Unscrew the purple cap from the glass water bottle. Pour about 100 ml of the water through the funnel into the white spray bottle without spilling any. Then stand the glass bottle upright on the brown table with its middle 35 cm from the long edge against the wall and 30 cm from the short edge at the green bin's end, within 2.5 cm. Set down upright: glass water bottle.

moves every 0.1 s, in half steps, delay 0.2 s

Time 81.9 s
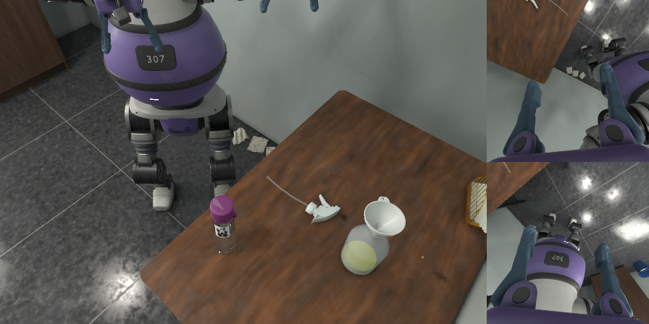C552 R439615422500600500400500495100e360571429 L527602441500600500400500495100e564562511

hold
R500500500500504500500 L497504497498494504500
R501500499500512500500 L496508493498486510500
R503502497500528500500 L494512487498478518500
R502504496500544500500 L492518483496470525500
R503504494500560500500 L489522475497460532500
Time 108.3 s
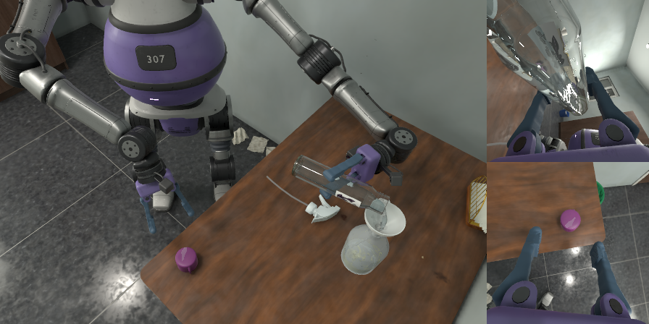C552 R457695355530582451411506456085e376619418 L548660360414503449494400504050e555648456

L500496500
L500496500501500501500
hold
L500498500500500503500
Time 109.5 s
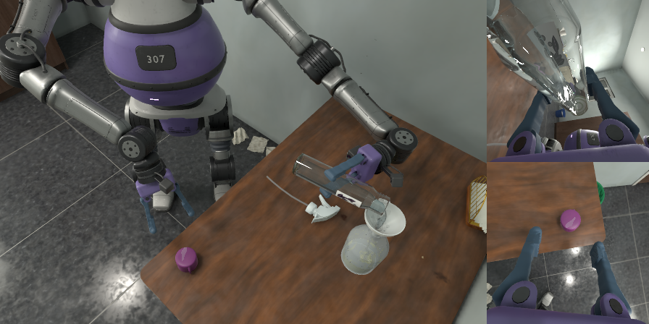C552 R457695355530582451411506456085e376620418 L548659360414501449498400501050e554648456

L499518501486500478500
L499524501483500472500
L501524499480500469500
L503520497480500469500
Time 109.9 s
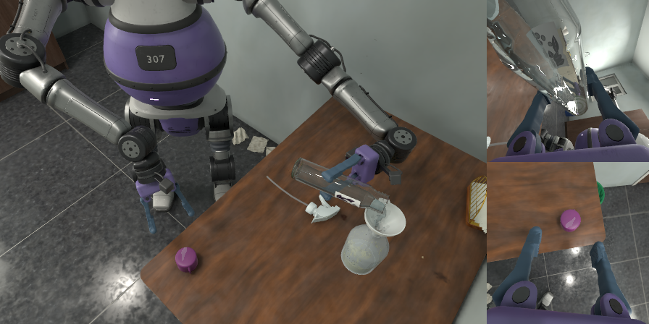C552 R457695355530582451411506456085e376620418 L548662360414507449486401510050e555648456

L506520497482500471500e511496506
L509520495480500472500e508494506
L509512495483500475500
L507508496488500481500
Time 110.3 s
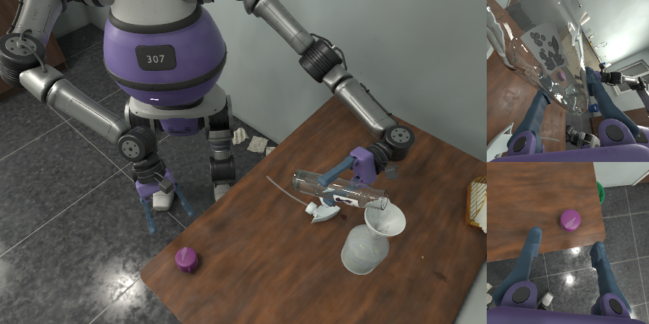C552 R457695355530582451411506456085e376619418 L549667359417519447464410524050e556649458

L504504499493500490500
L501500499
hold
hold
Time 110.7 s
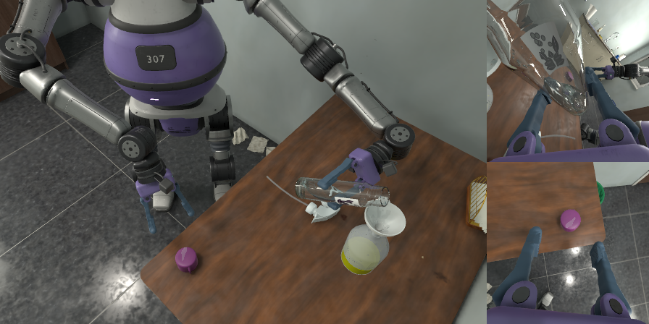C552 R457695355530582451411506456085e376620418 L550669358420524445454417531050e557648459

hold
hold
hold
hold
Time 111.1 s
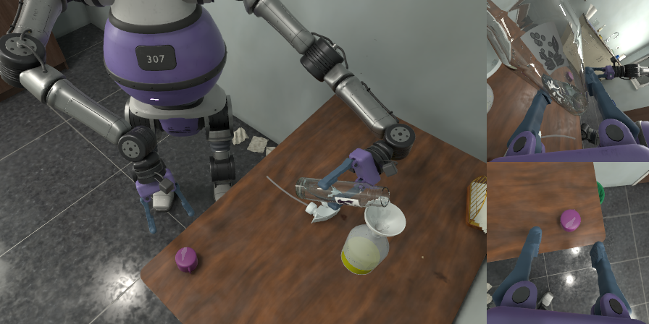C552 R457695355530582451411506456085e376620418 L550669358420524445454417531050e557648459

hold
hold
hold
hold
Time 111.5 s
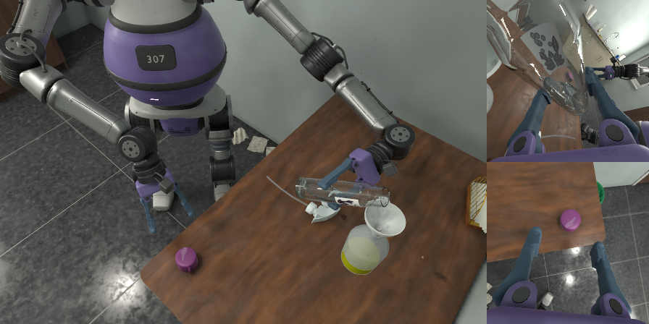C552 R457695355530582451411506456085e376620418 L550669358420524445454417531050e557648459

hold
hold
hold
hold
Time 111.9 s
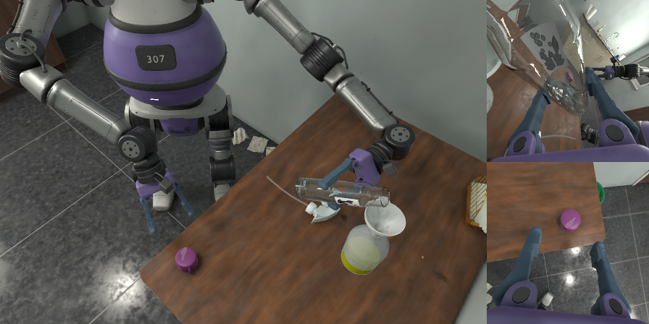C552 R457695355530582451411506456085e376620418 L550669358420524445454417531050e557648459

hold
hold
hold
hold
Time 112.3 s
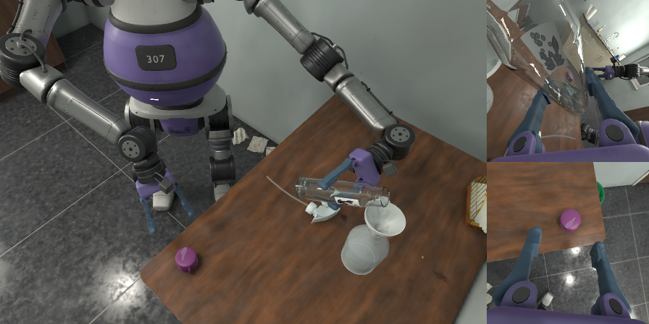C552 R457695355530582451411506456085e376620418 L550669358420524445454417531050e557648459

hold
hold
hold
hold
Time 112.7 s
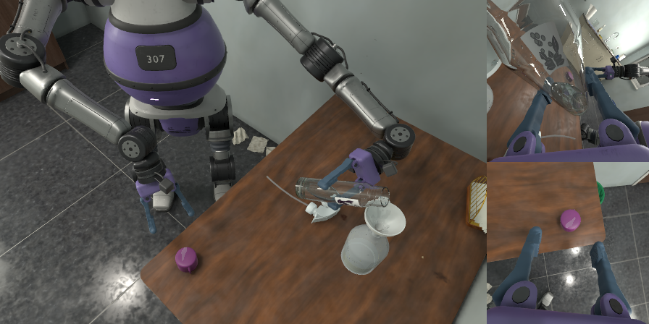C552 R457695355530582451411506456085e376620418 L550669358420524445454417531050e557648459

hold
hold
hold
hold
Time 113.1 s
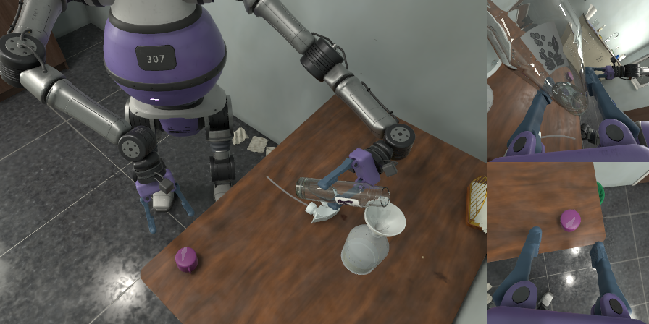C552 R457695355530582451411506456085e376620418 L550669358420524445454417531050e557648459

L496498504497500497500
L490498507496498493500
L483502508492496488500
L476506506490494482500
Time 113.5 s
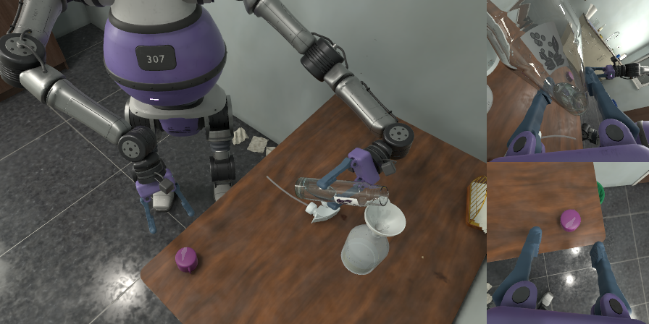C552 R457695355530582451411506456085e376620418 L549669359420525445452418532050e557649460

L468512491486492478500
L469516474484490474500
L476522462485490471500
L485522457483490469500
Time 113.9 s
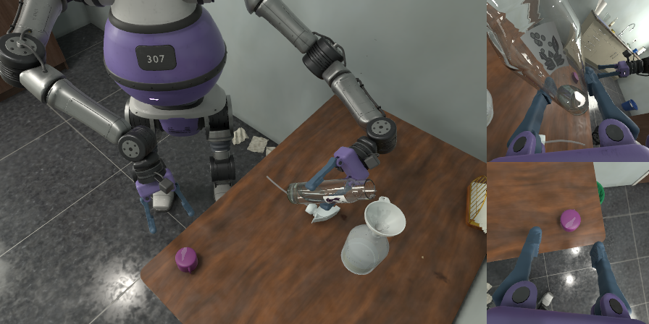C552 R457695355530582451411506456085e376620418 L543671358428531438439430536050e560653468

L490522453483488469500
L494522452483488469500
L497524452486488470500
L498528453487488468500
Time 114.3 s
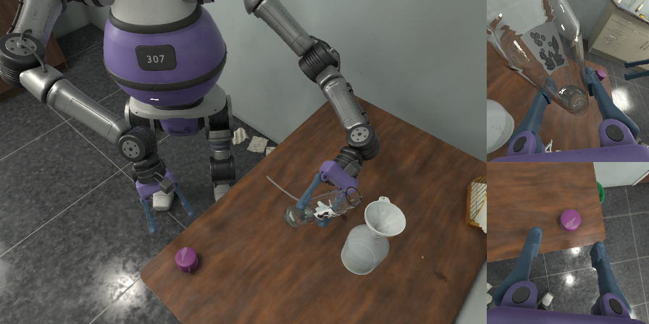C552 R457695355530582451411506456085e376620418 L540676348441538428422451538050e558656466

L497532457486488467500e485502481
L498536462487490468500e482504484
L500542470489490467500e484508488
L500546476490488468500e483510491
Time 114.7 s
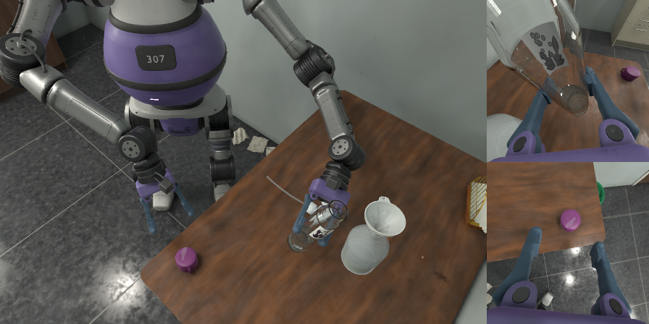C552 R457695355530582451411506456085e376620418 L539683338458542420409476535050e553657462

L501550483491490475500e482514492
L501552489494494481500
L500552494498496489500
L501544499
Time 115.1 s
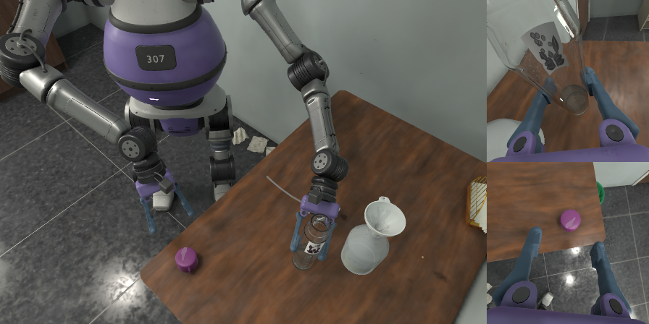C552 R457695355530582451411506456085e376619418 L539694333473544414404498529050e549659459

L501530501
L500518500
L500508500
L500504500500500500540
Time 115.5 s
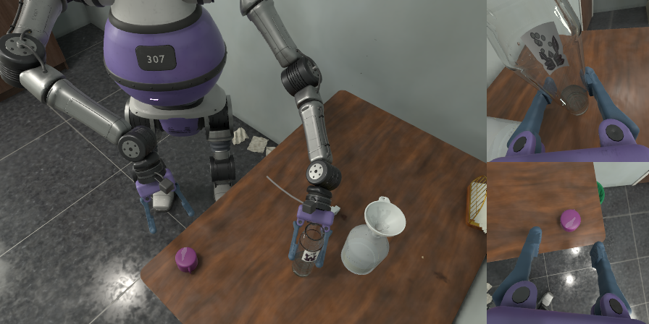C552 R457695355530582451411506456085e376620418 L539703332475544414404501528050e544662458

L500504500500500500540
L500504500500500500540
L500504500500500500540
L500500500500500500529
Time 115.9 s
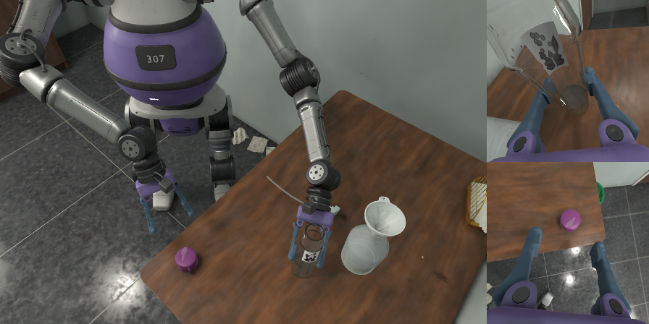C552 R457695355530582451411506456085e376620418 L539703332475544413404501528060e543663458

hold
hold
hold
hold
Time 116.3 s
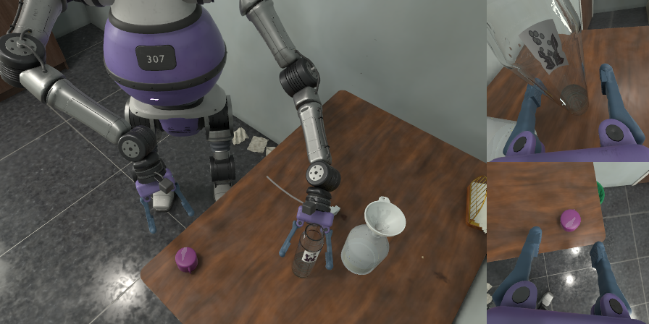C552 R457695355530582451411506456085e376620418 L539703332475543413404501528100e543663458

hold
L502496509
L505492517
L510484532
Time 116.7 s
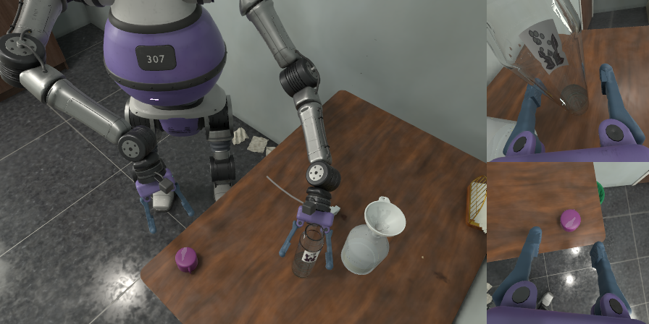C552 R457695355530582451411506456085e376620418 L539703332475543413404501528100e543663458

L515476546
L518470562
L518466567e564476568
L514470557
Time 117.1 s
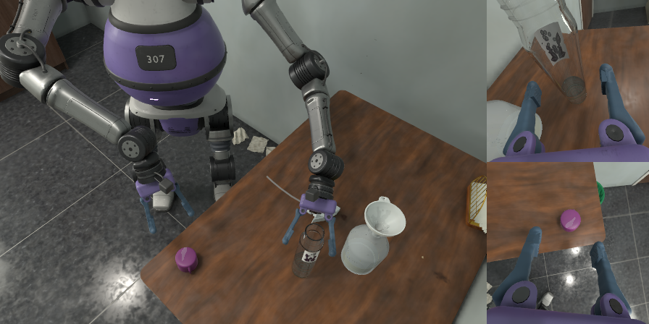C552 R457695355530582451411506456085e376620418 L542699340476544413404501528100e551663466

L511478542
L507486526
L506492516
L502496509
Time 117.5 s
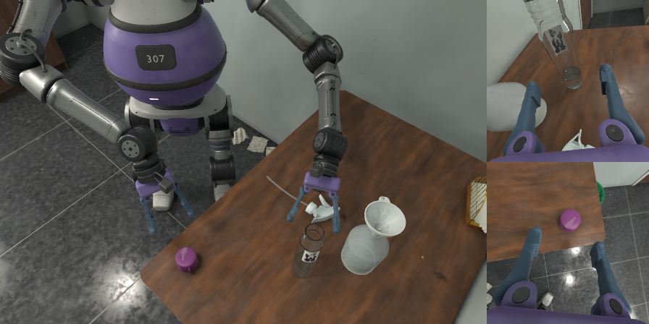C552 R457695355530582451411506456085e376619418 L545693352476544413404501528100e562658478

L501496504
hold
hold
hold
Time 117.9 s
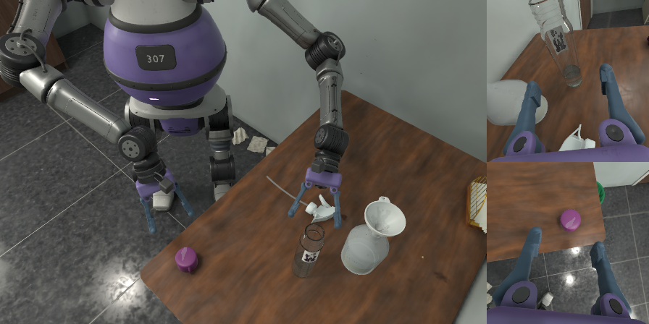C552 R457695355530582451411506456085e376619418 L545692354475544413404501528100e564657481

hold
hold
hold
hold
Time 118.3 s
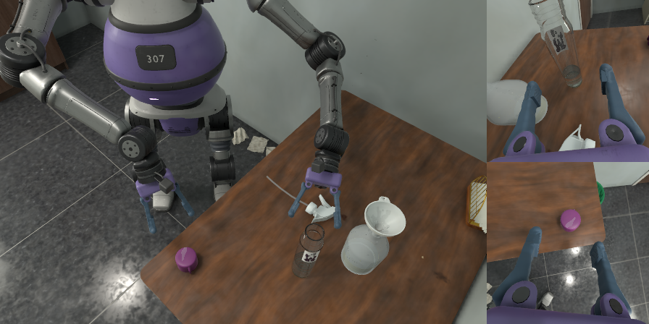C552 R457695355530582451411506456085e376619418 L545692354475544413404501528100e564657481

hold
hold
hold
hold
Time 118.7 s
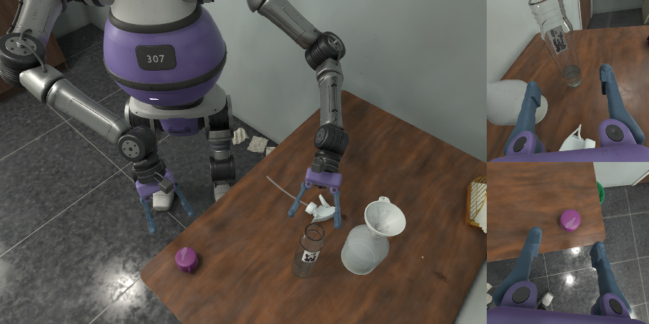C552 R457695355530582451411506456085e376619418 L545693354475544413404501528100e564657481

hold
hold
hold
hold
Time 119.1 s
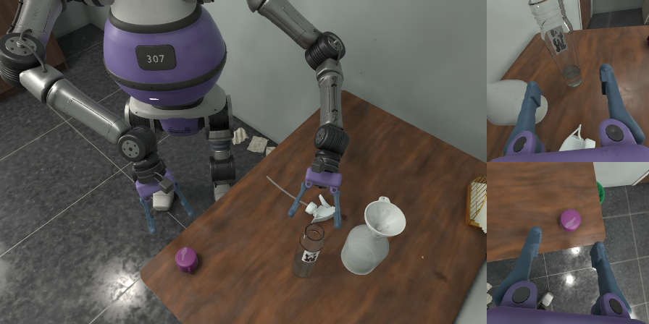C552 R457695355530582451411506456085e376619418 L545692354475544413404501528100e564657481

hold
hold
hold
hold
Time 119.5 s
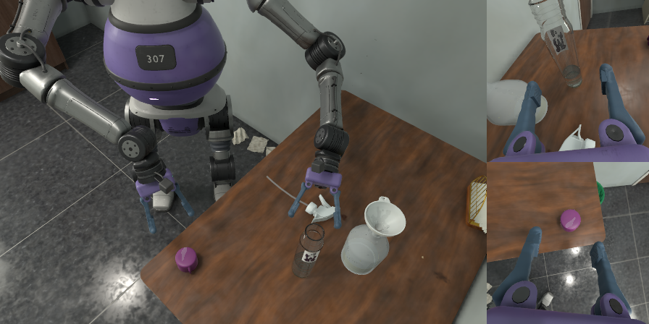C552 R457695355530582451411506456085e376619418 L545692354475544413404501528100e564657481

done
